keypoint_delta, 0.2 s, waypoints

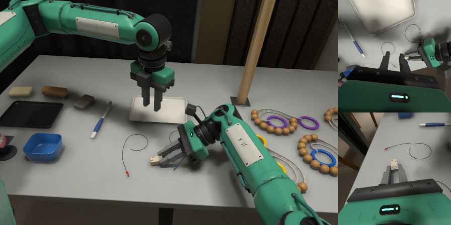R 8 551 479, -82 55 -17, -20 0 98, 19. L -30 432 572, -1 100 0, 83 1 -56, 28. Camera 572, 3 63 78, 100 -4 0

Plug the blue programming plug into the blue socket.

R504474501496500520504500482 L503502495
